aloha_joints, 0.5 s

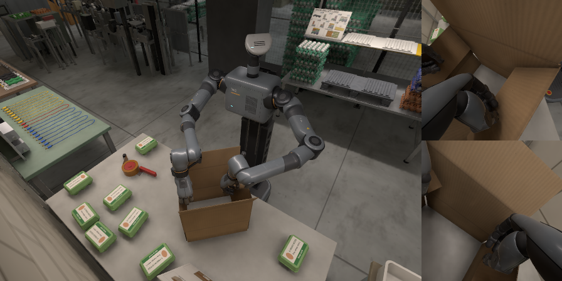R joints 70 14 -49 57 59 -72 3, 692 45 255, -13 -14 -98, 69 69 -19, 11, tips 17 33 124, 25 61 124, 6 60 124, -13 57 119. L joints 56 60 -52 84 -90 85 147, 524 198 253, -28 36 -89, -34 83 44, 8, tips 16 -38 122, 25 -60 125, 6 -64 126, -14 -60 121. Torso joints 746. Base. Camera 1078 496 1154, -57 -45 -68, -59 81 -4
[0.970, 1.055, -0.910, 1.461, -1.567, 1.475, 2.560, 0.08, 0.016, -0.038, 0.122, 0.025, -0.060, 0.125, 0.006, -0.064, 0.126, -0.014, -0.060, 0.121, 1.221, 0.241, -0.855, 0.988, 1.024, -1.249, 0.048, 0.11, 0.017, 0.033, 0.124, 0.025, 0.061, 0.124, 0.006, 0.060, 0.124, -0.013, 0.057, 0.119, 0.746, 0.000, 0.000, 0.000]

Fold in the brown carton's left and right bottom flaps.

[1.071, 1.070, -0.873, 1.455, -1.515, 1.587, 2.591, 0.15, 0.017, -0.029, 0.125, 0.024, -0.061, 0.125, 0.006, -0.060, 0.125, -0.014, -0.060, 0.121, 1.292, 0.283, -0.821, 1.056, 1.065, -1.356, 0.096, 0.12, 0.017, 0.033, 0.124, 0.025, 0.060, 0.124, 0.006, 0.061, 0.125, -0.014, 0.064, 0.122, 0.746, 0.000, 0.000, -0.001]
